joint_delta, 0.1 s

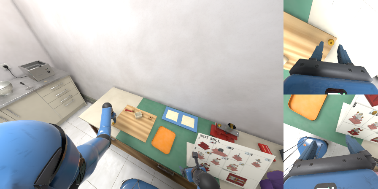R joints 0 -33 142 0 -85 156, 319 -215 1039, 41 0 -91, 38 -91 17, 94. L joints 30 26 63 0 -89 -22, 520 472 918, 0 0 -100, -14 99 0, 46. Torso joints 832. Base. Camera 111 26 1764, 70 23 -67, 31 -95 0

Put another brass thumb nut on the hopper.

R501500500500500499500 L501505474503519506500 B500500500
